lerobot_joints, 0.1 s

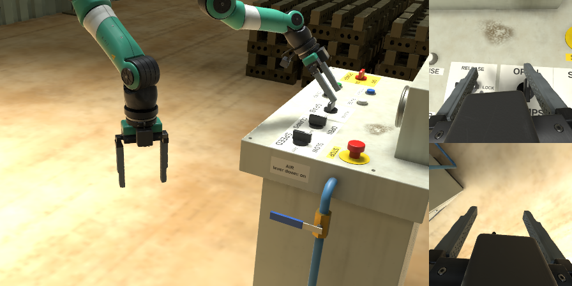R joints -32 40 15 0 -55 32, 336 8 982, 0 0 -100, 0 -100 0, 80. L joints 92 8 74 27 -53 -51, 78 628 1046, 35 51 -78, 79 -61 -4, 80. Torso joints 601. Base. Camera 1295 -162 1541, -85 30 -43, 31 95 4
{"right_j1.pos": -31.6, "right_j2.pos": 40.3, "right_j3.pos": 14.7, "right_j4.pos": 0.1, "right_j5.pos": -55.0, "right_j6.pos": 31.5, "right_grip.pos": 100, "left_j1.pos": 91.6, "left_j2.pos": 8.1, "left_j3.pos": 74.0, "left_j4.pos": 27.5, "left_j5.pos": -52.8, "left_j6.pos": -50.9, "left_grip.pos": 100, "t1.pos": 601.3, "forward.pos": 0.0, "left.pos": 0.0, "turn_left.pos": 0.0}

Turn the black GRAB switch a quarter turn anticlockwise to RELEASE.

{"right_j1.pos": -31.7, "right_j2.pos": 40.3, "right_j3.pos": 14.7, "right_j4.pos": 0.0, "right_j5.pos": -55.0, "right_j6.pos": 31.7, "right_grip.pos": 100, "left_j1.pos": 98.7, "left_j2.pos": 15.5, "left_j3.pos": 64.4, "left_j4.pos": 30.0, "left_j5.pos": -53.6, "left_j6.pos": -54.9, "left_grip.pos": 100, "t1.pos": 601.3, "forward.pos": 0.0, "left.pos": 0.0, "turn_left.pos": 0.0}
